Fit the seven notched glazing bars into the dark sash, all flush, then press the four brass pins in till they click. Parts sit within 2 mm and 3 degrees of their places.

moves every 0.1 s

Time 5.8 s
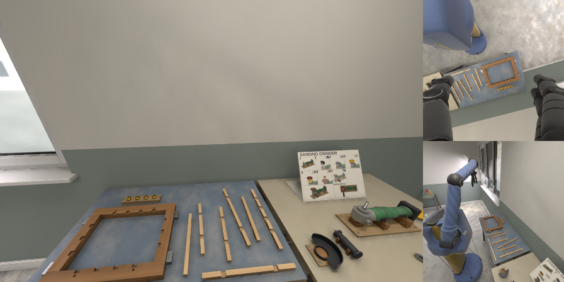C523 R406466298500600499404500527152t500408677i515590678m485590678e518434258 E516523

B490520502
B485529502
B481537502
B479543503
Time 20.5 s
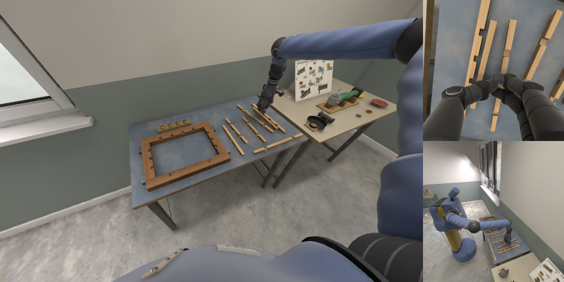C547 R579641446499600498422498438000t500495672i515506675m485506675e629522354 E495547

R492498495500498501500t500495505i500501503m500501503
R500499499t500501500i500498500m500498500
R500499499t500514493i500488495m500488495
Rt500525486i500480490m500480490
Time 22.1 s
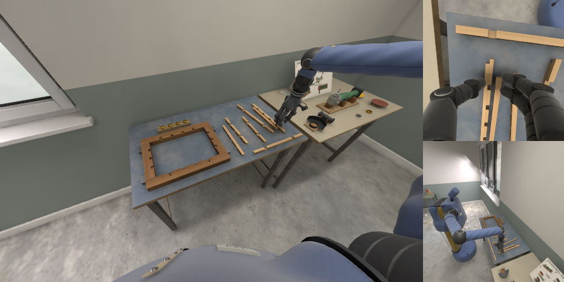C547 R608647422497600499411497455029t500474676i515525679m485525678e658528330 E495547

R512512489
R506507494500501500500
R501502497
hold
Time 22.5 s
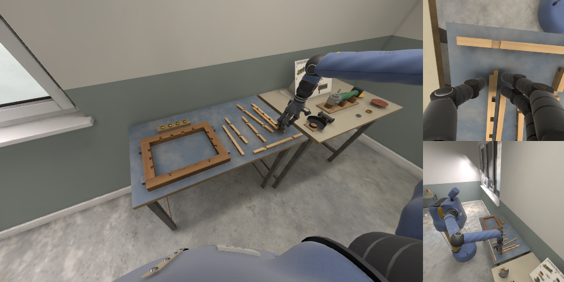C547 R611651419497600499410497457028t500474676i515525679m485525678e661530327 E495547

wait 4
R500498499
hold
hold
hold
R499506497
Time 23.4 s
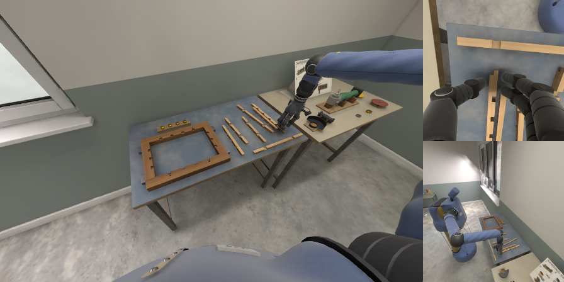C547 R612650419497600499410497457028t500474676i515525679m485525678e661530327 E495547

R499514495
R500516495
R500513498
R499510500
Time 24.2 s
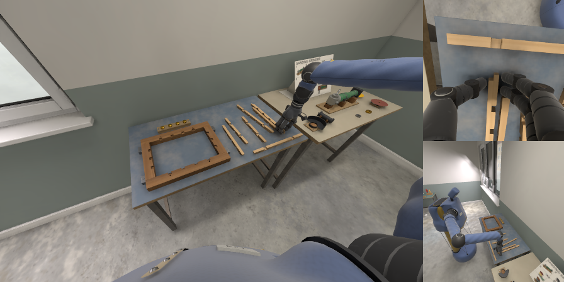C547 R611659419498600499410497457027t500475676i515525678m485525678e660534330 E495547

hold
hold
R498501500t500503501i500494500m500494500e498498502
R498500500e498498502
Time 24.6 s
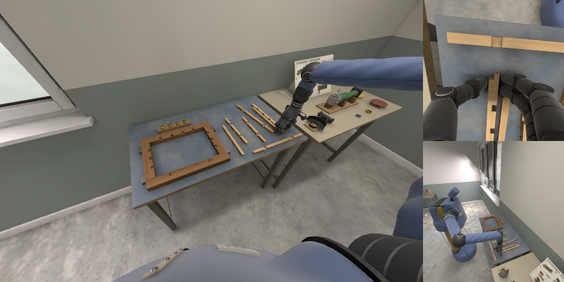C547 R611659420498600499410497457025t500476676i515524678m485524679e660533330 E495547

Rt500503501m500494500e499503502
R499500499t500504500i500494499m500494499
Rt500505500i500494500m500494500
Rt500501500i500499500m500499500
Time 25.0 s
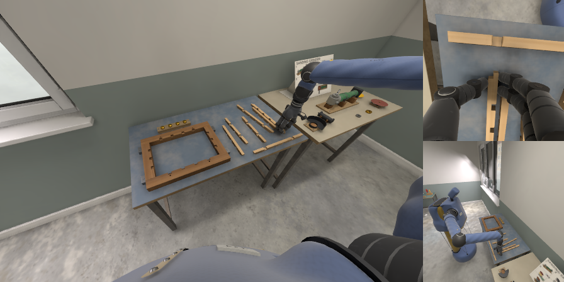C547 R611659420498600499410497457017t500478677i515518678m485518678e660533330 E495547

R498500498t500511496i500492497m500491497
Rt500522490i500484493m500483492
Rt500531485i500478490m500477489
Rt500529485i500478490
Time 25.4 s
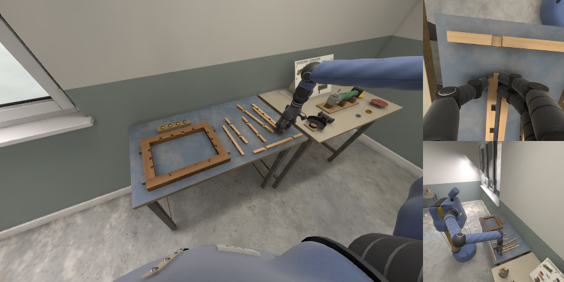C547 R611659419498600499410497457014t500480676i515516678m485516678e660533330 E495547

Rt500529486i500478490m500477490
hold
R499498499
R499490499
R498479498
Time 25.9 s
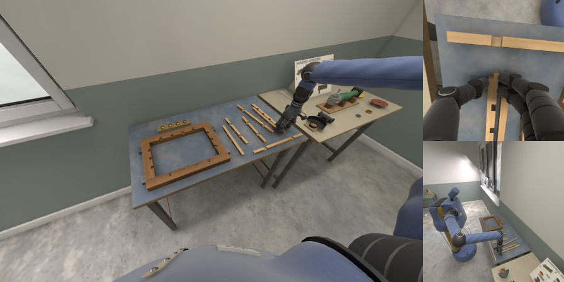C547 R611658419497600499410497457013t500481676i515517678m485516678e660533329 E495547

R496465497
R492457493e501484494
R480460484498500504500e503486492
R469468476496500508500
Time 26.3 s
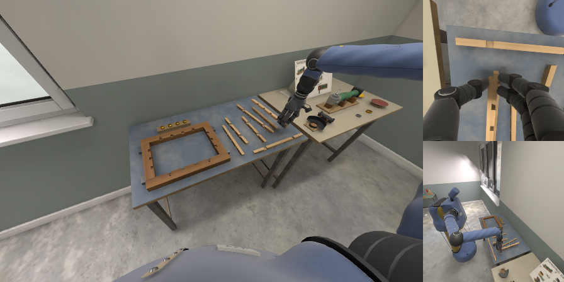C547 R607643416495600498410495457013t500481676i515516678m485517678e662527325 E495547

R462482470495500511500
R458492468494500512500
R457498466493500514500e508511492
R457499467493500515500e509513491
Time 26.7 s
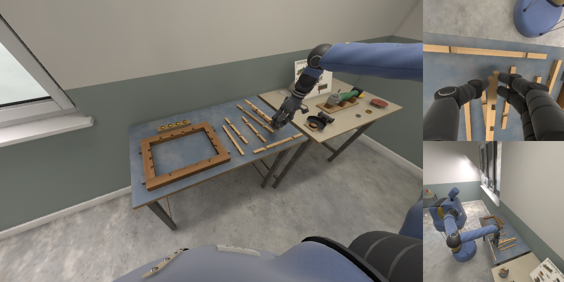C547 R593638405482598492411480459013t500481676i515516678m485517678e665529322 E495547

R456499466493500516500e510516490
R456500466493500517500e511518489
R457500466492500518500e511520489
R456500466492500518500e511521489
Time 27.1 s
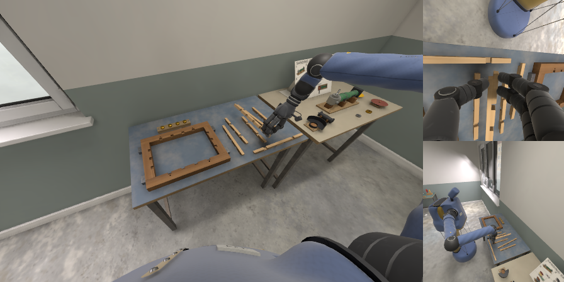C547 R574638391462591482418458462013t500481676i515516678m485517678e669535318 E495547

R457500466492500518500e510521489
R456500466493500518500e511523488
R456501466493501518500e509525488
R456501465493501517500e509524489
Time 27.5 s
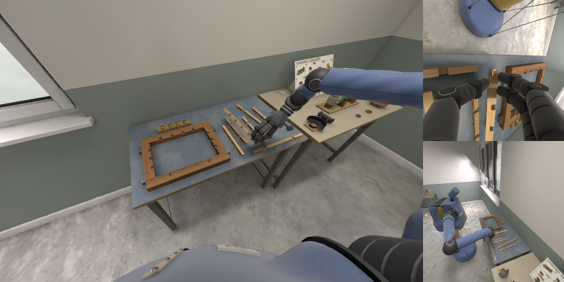C547 R554638375440575472432433469013t500481676i515516678m485516678e673543314 E495547

R456501465493501517500e507524490
R456500466494501517500e506521491
R456502466494500516500e504523496
R457503466495500514500e501522498
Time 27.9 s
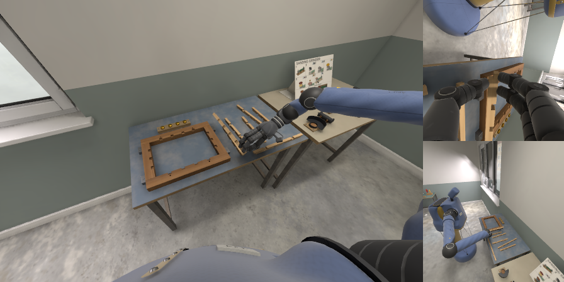C547 R535639361426557466448418477013t500481676i515516678m485516678e674551312 E495547

R461506470496501512500
R467507475497501509500
R478508482498501506500
R487508489
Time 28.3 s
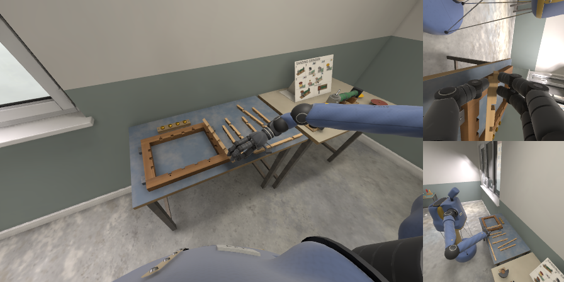C547 R522642351419546463457411482013t500481676i515516678m485516678e673558314 E495547

R494505494
R497501497
hold
hold
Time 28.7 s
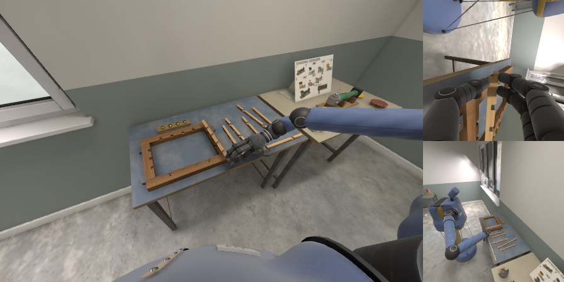C547 R521643349419545464458411482013t500481676i515517678m485516678e673560314 E495547

hold
Rt500528487m500476489
hold
R499500499
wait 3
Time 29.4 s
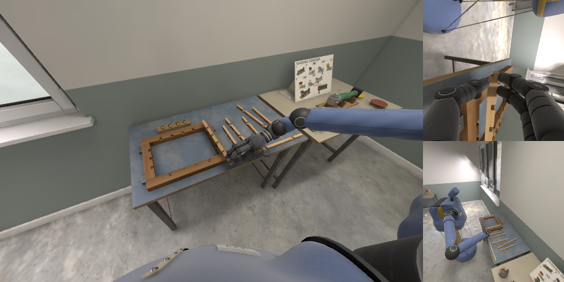C547 R521644349419545464458411482013t500480676i515516678m485516678e673560314 E495547

R500504499502501501500
R501509498503501501500
R501511498
R500510499501501500500
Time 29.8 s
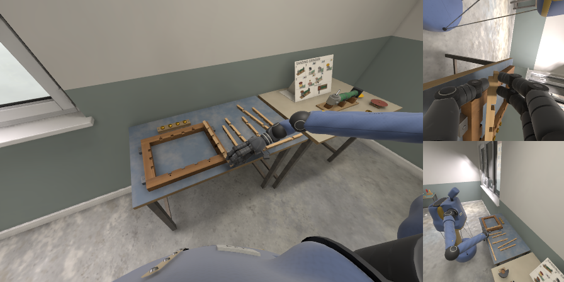C547 R521647349418545465459411480013t500480676i515516678m485516678e674561313 E495547

R499509500
R499507499
R499504499
R499502499
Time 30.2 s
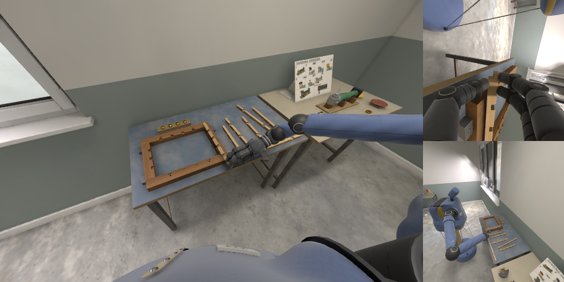C547 R521651349418545466459411481013t500480676i515516678m485516678e673563314 E495547

hold
hold
R500499500
hold
R499499499
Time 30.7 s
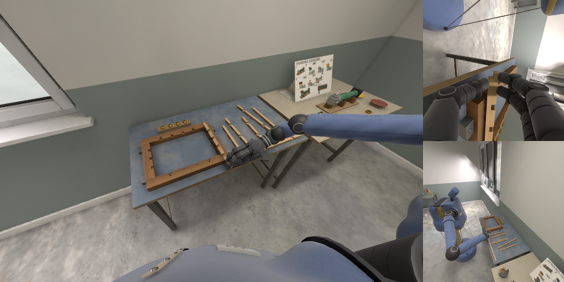C547 R521651349418545466459411481013t500480676i515516678m485516678e673563314 E495547

hold
Rt500515495i500488496m500488495
Rt500499500i500499500m500499500
Rt500499500i500501500m500501500
Rt500498500i500503500m500503500
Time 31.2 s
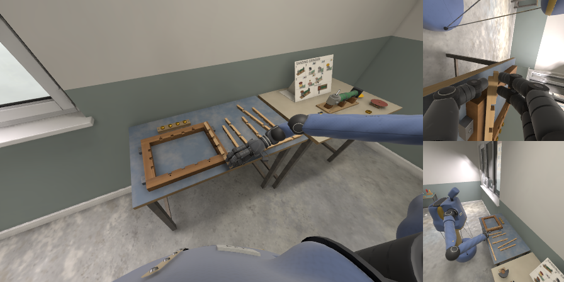C547 R521651349418545466459411481016t500478676i515517678m485517678e673563314 E495547

Rt500497499i500503499m500504499
Rt500492500i500509500m500510500
Rt500491500i500509500m500510500
Rm500507500
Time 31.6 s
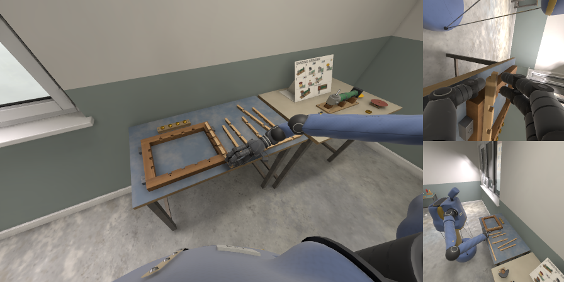C547 R521651349418545466459411480032t500471676i515526678m485526678e673563314 E495547

hold
Rt500501500
hold
hold
R503499501e501496499
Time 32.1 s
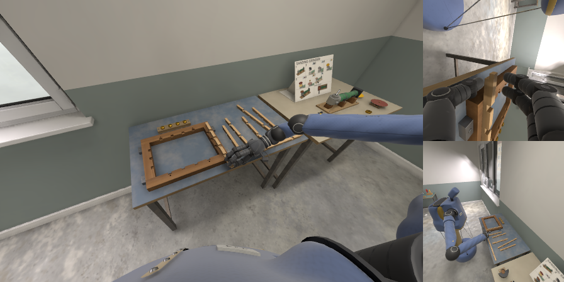C547 R521651349418545466459411480036t500470676i515529678m485529678e673563314 E495547

R507499502
R510498504
R511498504
R512497505
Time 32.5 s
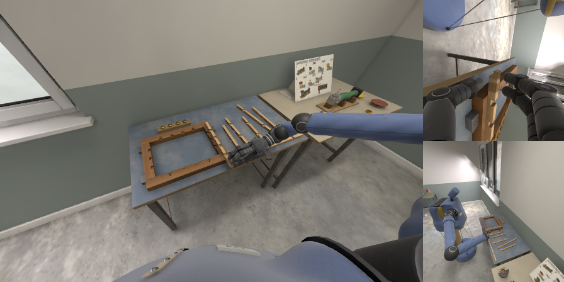C547 R526650351418545466459411481036t500470676i515529678m485529678e674561312 E495547

R512495505
R511490505
R510483504
R507476502
